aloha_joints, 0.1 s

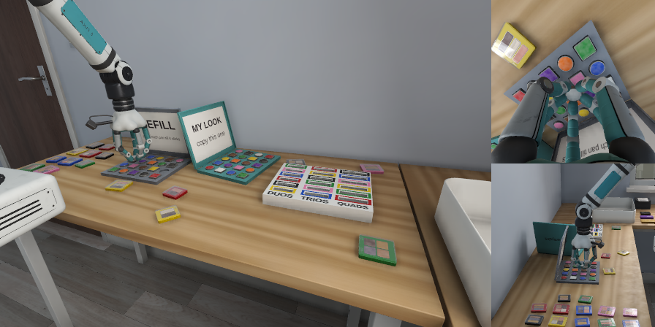R joints -4 17 122 1 41 6, 496 33 53, 0 1 -100, 100 -5 0, 24, tips 0 -19 147, 19 -6 146, 12 16 146, -12 16 146, -18 -6 147. Torso joints 531. Base. Camera -115 -586 333, 86 33 -38, 34 -94 -4
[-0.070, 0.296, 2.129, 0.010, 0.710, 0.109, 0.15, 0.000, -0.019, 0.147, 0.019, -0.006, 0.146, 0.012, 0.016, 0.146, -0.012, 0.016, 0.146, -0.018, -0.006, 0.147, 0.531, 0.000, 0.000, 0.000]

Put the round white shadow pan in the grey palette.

[0.062, 0.296, 2.144, -0.001, 0.699, -0.014, 0.06, 0.000, -0.015, 0.144, 0.014, -0.005, 0.143, 0.008, 0.011, 0.143, -0.008, 0.011, 0.143, -0.012, -0.004, 0.144, 0.531, 0.000, 0.000, 0.000]
